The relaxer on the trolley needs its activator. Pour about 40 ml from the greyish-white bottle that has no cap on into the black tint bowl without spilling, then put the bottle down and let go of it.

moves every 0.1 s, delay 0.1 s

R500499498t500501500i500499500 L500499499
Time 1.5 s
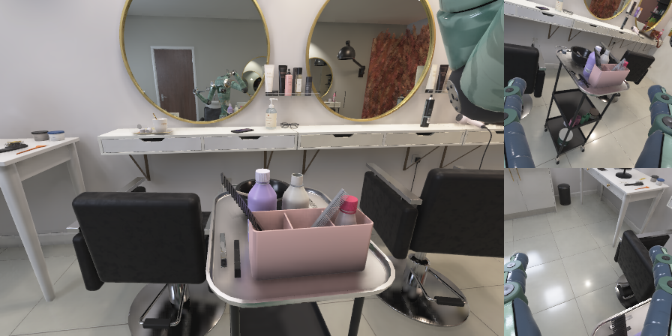C518 R491457317408529528526491596083t500451596i500549597e564497314 L423506253545507589587473458083t500550596i500451597e449540193

R502502500t500505500i500495500
R504506503500500499500
R508514508499501498500t500505500i500496500 L501500498
R512522514498501497500t500504500i500496500
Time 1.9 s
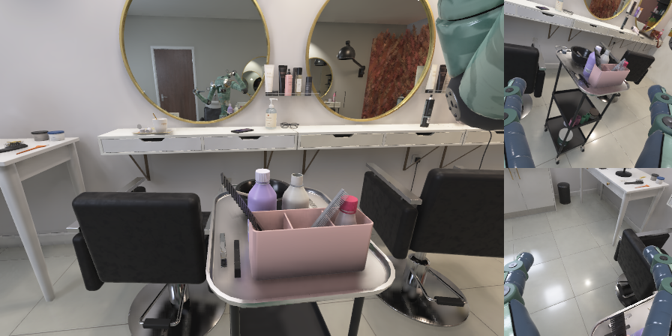C518 R492459318409530528526491596078t500455597i500544597e564499313 L423506253545507589587473458083t500550596i500451597e449540193

R516531519498501496500t500504500
R518536523498501495500t500505501i500490501
R520539525497501495500t500520501i500469499
R520540525497501495500t500504501i500491501
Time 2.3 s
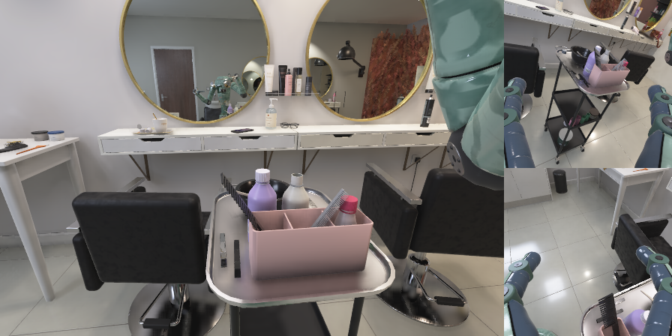C518 R499473327411537528527492596065t500461597i500537598e562513306 L423506253545507589587473458083t500550596i500451597e449540192

R520540525497501495500t500495499i500508499
R520539525497501495500
R520539525497502494500i500512498
R520539525497502494500t500498499
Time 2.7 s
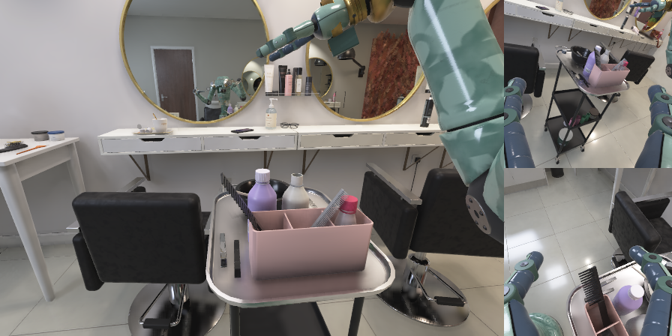C518 R508491339414544527528495596066t500461597i500537598e561523297 L423506253545507589587473458083t500550596i500451597e449540192

R520539525498501495500
R520540525498501495500
R520539525497501495500
R520539526497502495500
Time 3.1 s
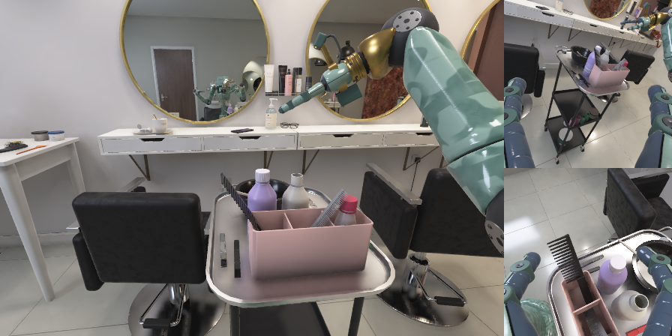C518 R516508350419552527529497596070t500460596i500540597e562526291 L423506253545507589587473458083t500550596i500451597e449540192

R520539526497502495500
R520540525497501494500
R519536523498501495500
R517532521498501495500
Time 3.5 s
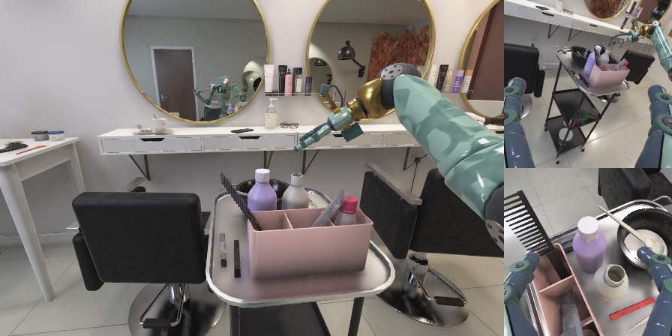C518 R525526361423559525531499595070t500460596i500540597e563525292 L423506253545507589587473458083t500550596i500451597e449540192

R513525515498501496500
R508515510
R504507504
R502502500
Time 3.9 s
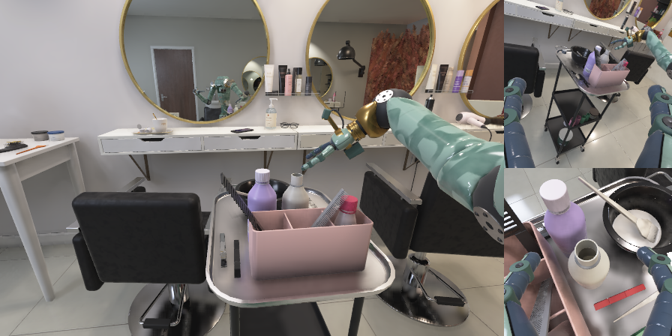C518 R527535364426563525532500595070t500460596i500540597e559523291 L420506249545507589587473458083t500550596i500451597e447540188

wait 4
R500498498
hold
R500498498
hold
